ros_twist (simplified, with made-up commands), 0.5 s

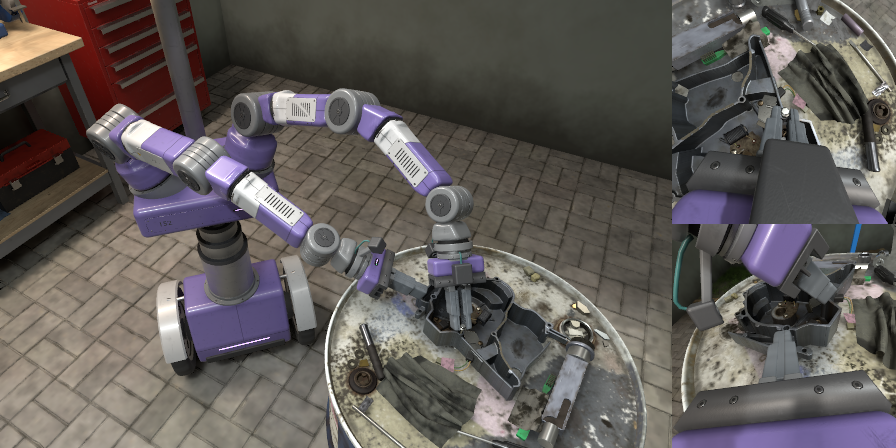R 603 394 59, 47 80 -36, 86 -51 0, 0. L 702 433 71, 67 -9 -74, -16 -99 -2, 11. Camera 1118 71 804, -70 20 -69, 28 96 0

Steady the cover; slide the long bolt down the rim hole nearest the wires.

right_twist: {linear: {x: -0.003, y: -0.005, z: 0.014}, angular: {x: 0.00, y: 0.00, z: 0.00}}
right_gripper: {position: 0.000}
left_twist: {linear: {x: -0.009, y: 0.002, z: 0.015}, angular: {x: 0.00, y: 0.00, z: 0.00}}
left_gripper: {position: 0.028}
